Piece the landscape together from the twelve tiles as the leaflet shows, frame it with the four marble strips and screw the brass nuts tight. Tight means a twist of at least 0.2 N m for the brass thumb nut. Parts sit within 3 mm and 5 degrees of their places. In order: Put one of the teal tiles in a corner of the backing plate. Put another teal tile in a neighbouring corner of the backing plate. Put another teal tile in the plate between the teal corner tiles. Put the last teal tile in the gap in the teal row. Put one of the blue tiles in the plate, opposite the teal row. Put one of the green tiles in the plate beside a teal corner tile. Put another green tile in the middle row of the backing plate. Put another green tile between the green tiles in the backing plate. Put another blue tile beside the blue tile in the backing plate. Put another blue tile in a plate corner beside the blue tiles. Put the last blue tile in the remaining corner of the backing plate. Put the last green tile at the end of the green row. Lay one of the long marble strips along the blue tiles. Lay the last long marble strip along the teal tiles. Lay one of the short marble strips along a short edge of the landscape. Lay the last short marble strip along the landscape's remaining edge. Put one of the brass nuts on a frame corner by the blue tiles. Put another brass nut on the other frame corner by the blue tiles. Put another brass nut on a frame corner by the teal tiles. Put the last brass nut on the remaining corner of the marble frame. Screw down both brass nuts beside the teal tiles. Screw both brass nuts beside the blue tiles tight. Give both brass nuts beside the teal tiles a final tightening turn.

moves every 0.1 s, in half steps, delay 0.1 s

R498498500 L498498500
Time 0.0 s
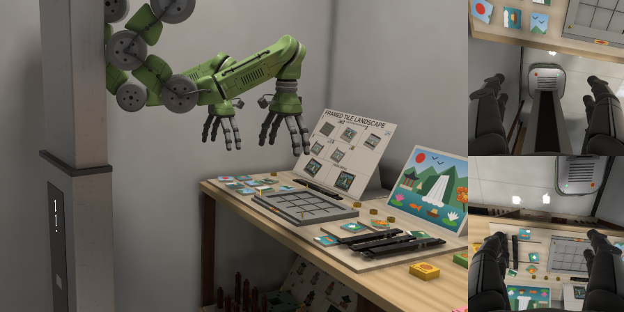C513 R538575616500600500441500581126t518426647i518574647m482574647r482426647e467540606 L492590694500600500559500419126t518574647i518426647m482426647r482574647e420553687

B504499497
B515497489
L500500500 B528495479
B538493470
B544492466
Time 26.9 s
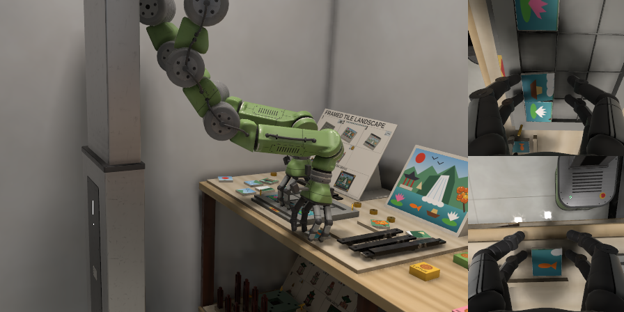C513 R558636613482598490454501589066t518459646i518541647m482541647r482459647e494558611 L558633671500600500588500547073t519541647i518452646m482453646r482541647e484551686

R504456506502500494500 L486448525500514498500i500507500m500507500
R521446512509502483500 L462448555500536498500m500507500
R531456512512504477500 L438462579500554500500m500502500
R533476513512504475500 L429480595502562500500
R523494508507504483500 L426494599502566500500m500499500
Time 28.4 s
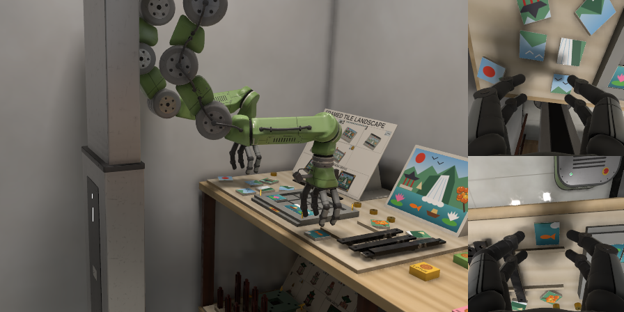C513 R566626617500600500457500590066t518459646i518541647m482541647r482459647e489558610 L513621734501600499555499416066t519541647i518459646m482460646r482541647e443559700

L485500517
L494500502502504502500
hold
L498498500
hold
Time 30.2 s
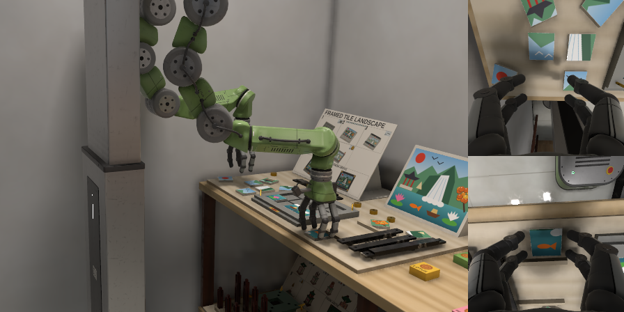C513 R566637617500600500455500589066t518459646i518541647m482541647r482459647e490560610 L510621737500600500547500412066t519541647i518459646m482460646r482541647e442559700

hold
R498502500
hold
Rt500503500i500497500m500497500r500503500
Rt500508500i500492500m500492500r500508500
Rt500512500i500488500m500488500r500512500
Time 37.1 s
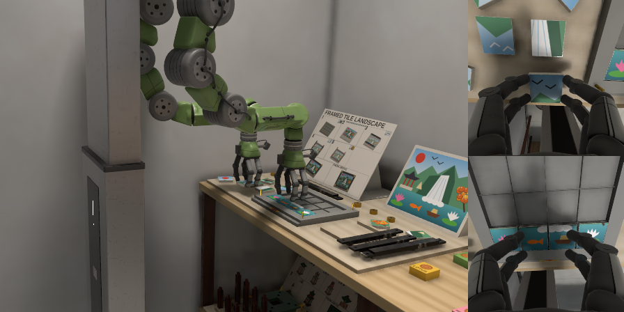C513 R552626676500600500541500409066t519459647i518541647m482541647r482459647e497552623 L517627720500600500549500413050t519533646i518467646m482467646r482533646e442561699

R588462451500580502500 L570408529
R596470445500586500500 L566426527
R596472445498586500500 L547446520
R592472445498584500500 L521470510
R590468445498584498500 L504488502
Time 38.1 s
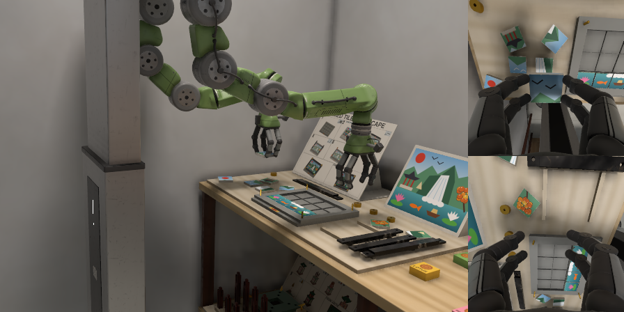C513 R601608649500600500412500453066t519459647i518541647m482541647r482459647e527542624 L533604727500600500549500413050t519533646i518467646m482467646r482533646e460553704

R548482472500546498500
R521490486500524498500
R504492494
R496496500 L496498500
hold
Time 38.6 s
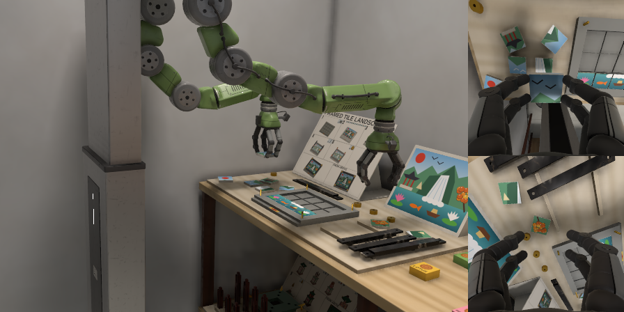C513 R613605642500600500401500488066t519459647i518541647m482541647r482459647e538537623 L533604727500600500549500413050t519533646i518467646m482467646r482533646e460553704

R498500502500500500500
R498500500
hold
hold
B501498500
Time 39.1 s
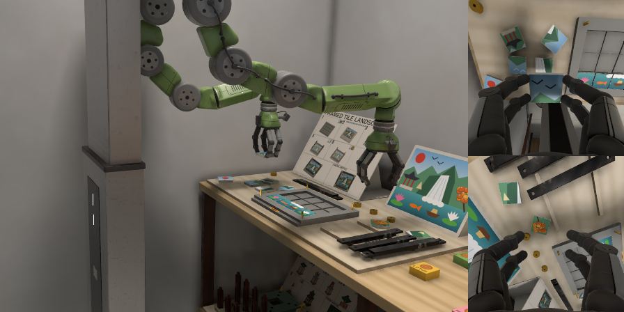C513 R613605642500600500401500488066t519459647i518541647m482541647r482459647e538537623 L533605727500600500549500413050t519533646i518467646m482467646r482533646e460553704

B502497500
R498498500 B502496500
B502496500
B502495500
B503495500
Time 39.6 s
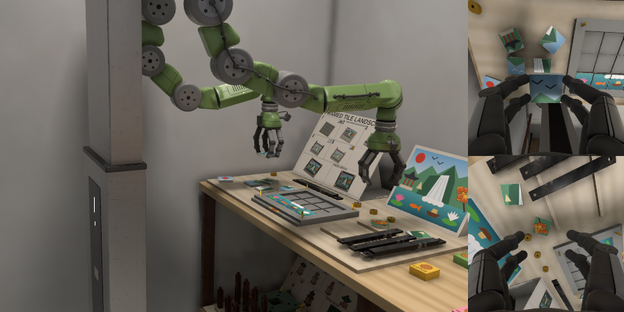C513 R614605641500600500401500488066t519459647i518541647m482541647r482459647e539537623 L534605726500600500549500413050t519533646i518467646m482467646r482533646e461553703

B503494500
B504493500
B504492500
B504492500
B504491500
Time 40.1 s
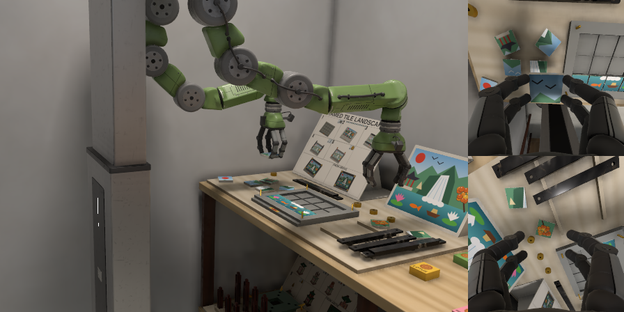C513 R617604639500600500401500488066t519459647i518541647m482541647r482459647e542537620 L537604724500600500549500413050t519533646i518467646m482467646r482533646e464553701

B505491500
B505491500
B505491500
B505490500
B505490500
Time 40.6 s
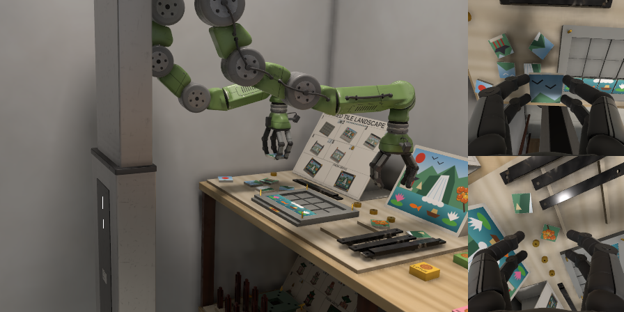C513 R622605636500600500401500488066t519459647i518541647m482541647r482459647e547537617 L542605721500600500549500413050t519533646i518467646m482467646r482533646e469553698

B505490500
B505491500
B505491500
B505490500
B504490500
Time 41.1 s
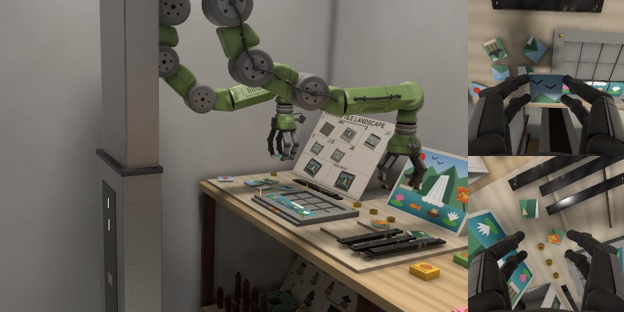C513 R627605633500600500401500488066t519459647i518541647m482541647r482459647e551537614 L547604717500600500549500413050t519533646i518467646m482467646r482533646e474553695

B504491500
B504492500
B504493500
B504493500
Li500512497r500491499 B504493500
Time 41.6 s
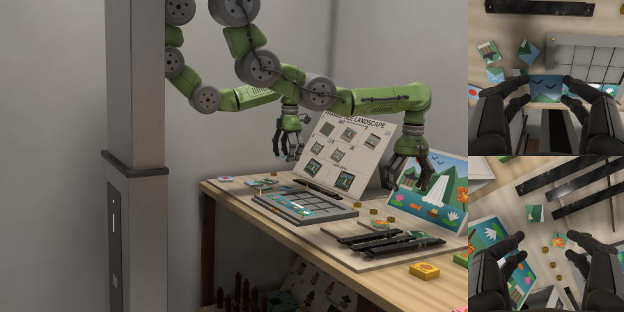C513 R631605630500600500401500488066t519459647i518541647m482541647r482459647e555537611 L551604714500600500549500413050t519533646i518467646m482467646r482533646e478553692

B503494500
B503495500
B502495500
B502496500
B501497500
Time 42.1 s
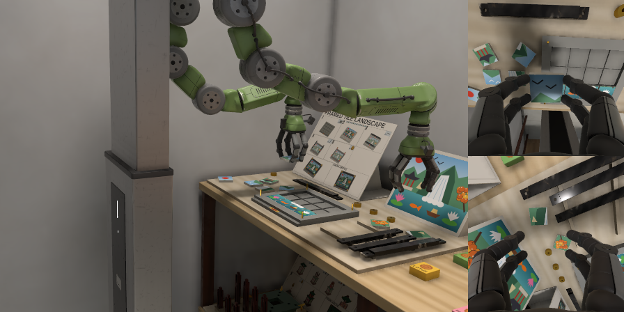C513 R634605628500600500401500488066t519459647i518541647m482541647r482459647e558537609 L554605712500600500549500413050t519533647i518467646m482467646r482534646e481553690

hold
B501499500
hold
hold
hold
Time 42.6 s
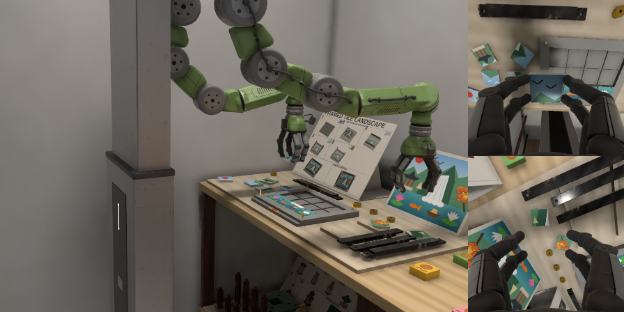C513 R635604627500600500401500488066t519459647i518541647m482541647r482459647e559537608 L555604712500600500549500413050t519533647i518467646m482467646r482534646e482553689

hold
hold
hold
hold
hold
hold
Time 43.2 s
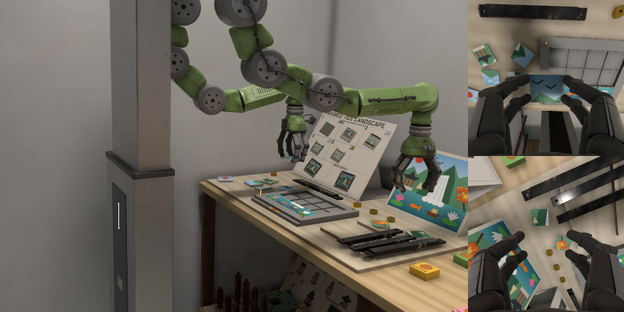C513 R635605627500600500401500488066t519459647i518541647m482541647r482459647e559537608 L555605712500600500549500413050t519533647i518467646m482467646r482534646e482553689

hold
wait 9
L515516483
L535534467500502500500
L552552450
L563564441500502498500
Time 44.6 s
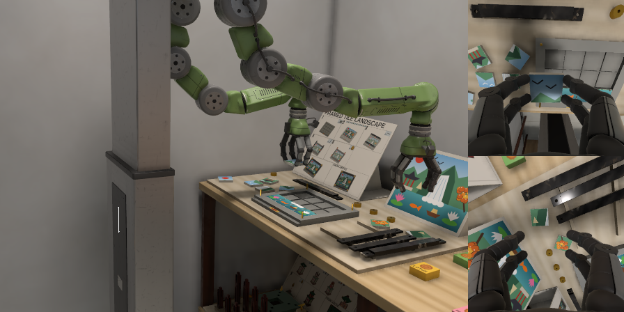C513 R634604627500600500401500488066t519459647i518541647m482541647r482459647e559537608 L558608708499600500549500413050t519533647i518467646m482467646r482534646e484554689

L563572439500502498500
L552572448500502498500
L531562468
L509546487
L498524498
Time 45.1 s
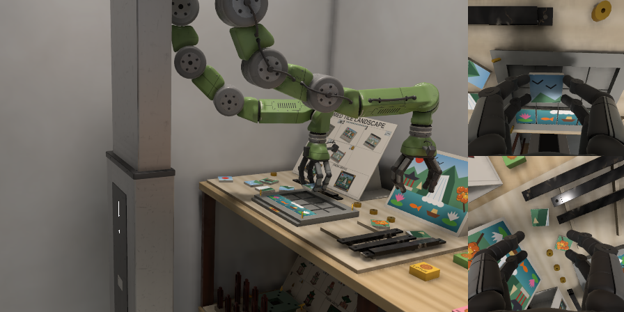C513 R635605627500600500401500488066t519459647i518541647m482541647r482459647e559537608 L573626695498600501547501412050t519533647i518467646m482467646r482534646e497553686

hold
L498500500
hold
L498500500500502498500
L498510500
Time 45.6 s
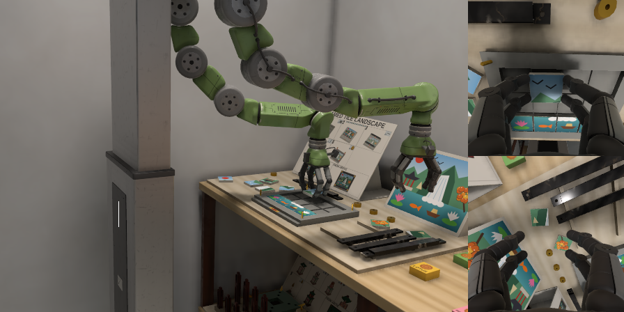C513 R635604627500600500401500488066t519459647i518541647m482541647r482459647e559537608 L573630695500600500547500412050t519533647i518467646m482467646r482534646e497554686

L498522500498502498500
L498524502498502498500
L498520502
hold
hold
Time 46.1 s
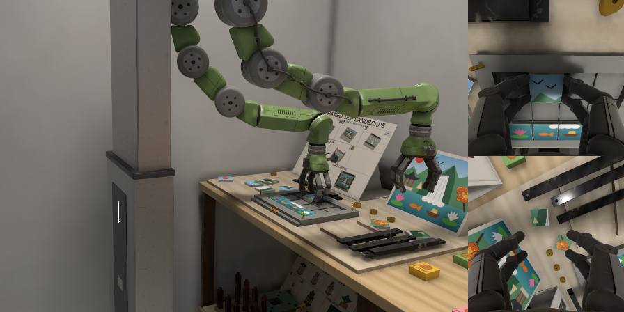C513 R635605627500600500401500488066t519459647i518541647m482541647r482459647e559537608 L573635695501600500546499411050t519533647i518467646m482467646r482534646e498554687

hold
hold
hold
L496498500
hold
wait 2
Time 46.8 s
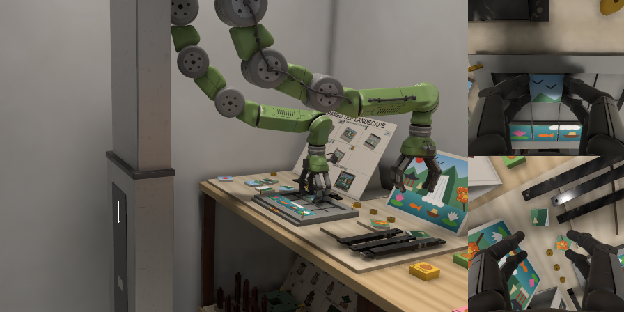C513 R635605627500600500401500488066t519459647i518541647m482541647r482459647e559537608 L573635695501600500546499411051t519534647i518467646m482467646r482534646e498555686

Lt500495499i500506499m500506499r500495499
Lt500501500i500501500m500501500r500499500
Li500499500m500499500r500501500
Lt500501500i500498500m500498500r500502500
Lt500502500i500498500m500498500r500502500
Lt500503500i500497500m500498500r500503500
L496500502t500506500i500495500m500494500r500505500
Li500495500
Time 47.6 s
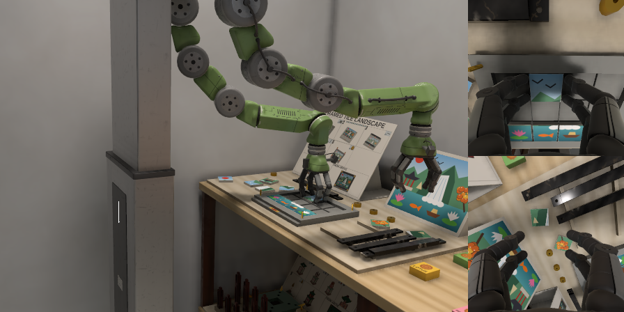C513 R635605627500600500401500488066t519459647i518541647m482541647r482459647e559537608 L573635695501600500546499411058t519537647i518464646m482464646r482537646e498554686

hold
L498498500
L498486500
L498468500502500500500
L489452515502498502500
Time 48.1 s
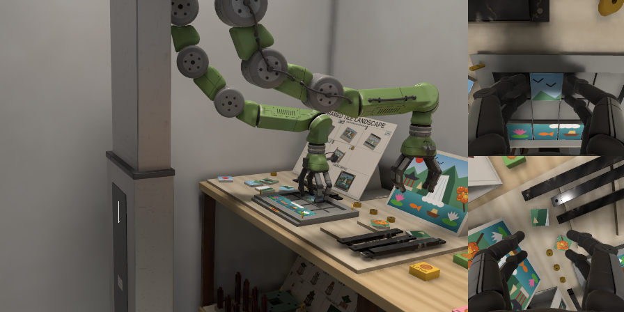C513 R635605627500600500401500488066t519459647i518541647m482541647r482459647e559537608 L573633695501600500546499411066t519541647i518460646m482460646r482541646e497555686

L475442540500492502500
L461450569500488500500
L449472590500484500500
L442490602500482502500
L442498604500480502500
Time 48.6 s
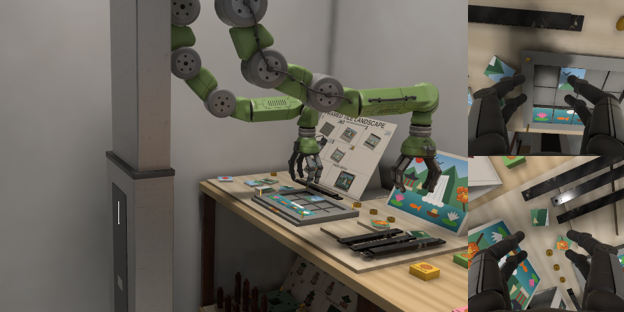C513 R635604627500600500401500488066t519459647i518541647m482541647r482459647e559537608 L565622710501600500554499416066t519541647i518460646m482460646r482541646e490555690

L442500604500480502500
L442500604500482502500
L442498604502482502500
L442500602502480502500
L442502600502480500500
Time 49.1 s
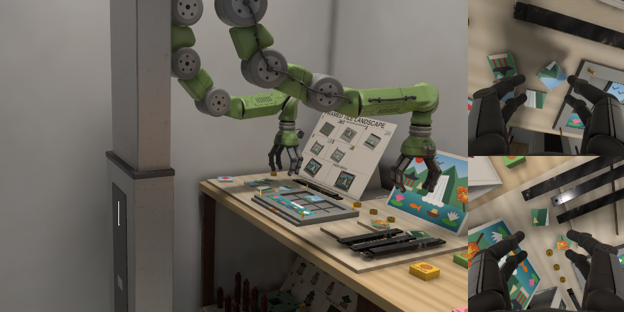C513 R635605627500600500401500488066t519459647i518541647m482541647r482459647e559537608 L549622738500600499568499427066t519541647i518460646m482460646r482541646e484556697

L447502594502484500500
L456508575502486502500
L472518546
L486518521502496500500
L496508506
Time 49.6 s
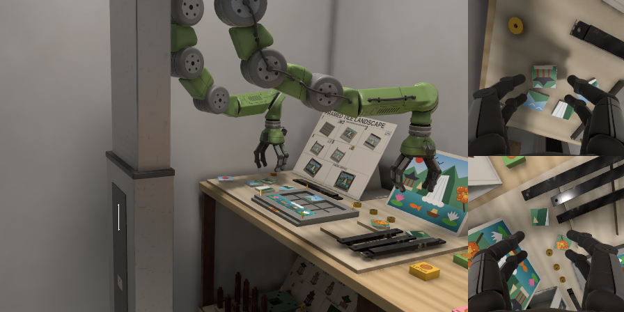C513 R635604627500600500401500488066t519459647i518541647m482541647r482459647e559537608 L539626757499600499576500435066t519541647i518460646m482459646r482541646e483555705

L498500500
hold
hold
L498516498
L498534498500498500500
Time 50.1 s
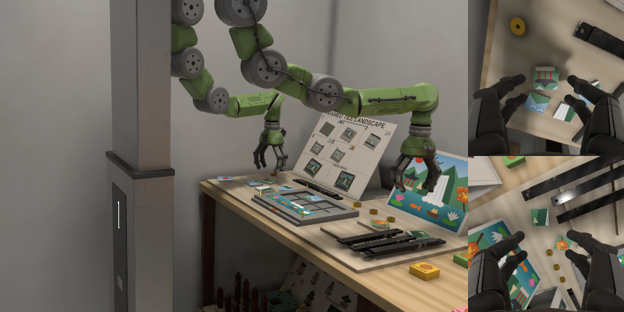C513 R635604627500600500401500488066t519459647i518541647m482541647r482459647e559537608 L539626758500600500577500436066t519541647i518460646m482459646r482541646e482555705

L496546498
L496546498
L496536498
L498524498
L498512500
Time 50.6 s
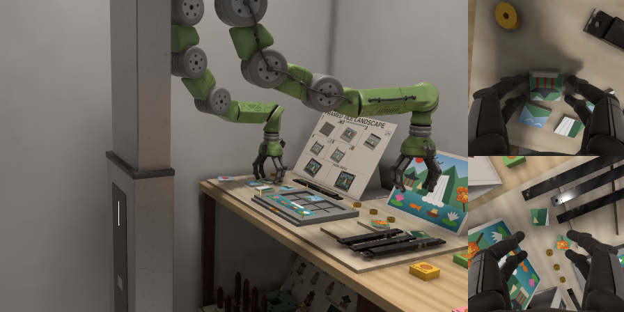C513 R635605627500600500401500488066t519459647i518541647m482541647r482459647e559537608 L538637757499600500577500436066t519541647i518460646m482459646r482541646e483556706

hold
hold
hold
Lt500497500i500503500m500503500r500497500
Lt500491500i500509500m500508500r500492500
Lt500488500i500512500m500512500r500488500
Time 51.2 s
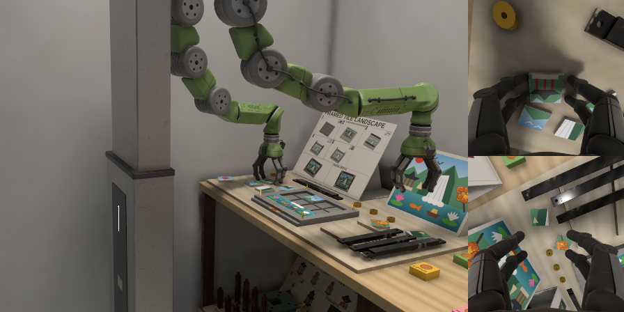C513 R635605627500600500401500488066t519459647i518541647m482541647r482459647e559537608 L538638757500600500577500436063t519539647i518461646m482460646r482541646e484556706

Lt500495500i500506500m500512500r500488500
Li500501500m500501500r500499500
Lt500495499i500507499m500503500r500498500
Lt500491498i500513498m500508499r500493499
Lt500489497i500515497m500511498r500490498
L496500498
L496480498t500490498
L498456496500496500500
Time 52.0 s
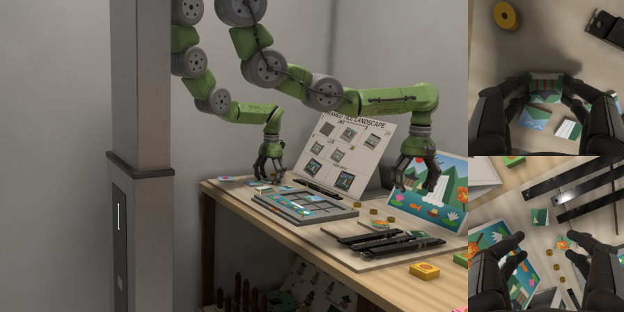C513 R635605627500600500401500488066t519459647i518541647m482541647r482459647e559537608 L538638757500600500577500436050t519533646i518467646m482467646r482533646e484556706

L503430484500476500500
L507422464500454500500
L512444447500428500500
L517474435498410500500
L519492429498402500500
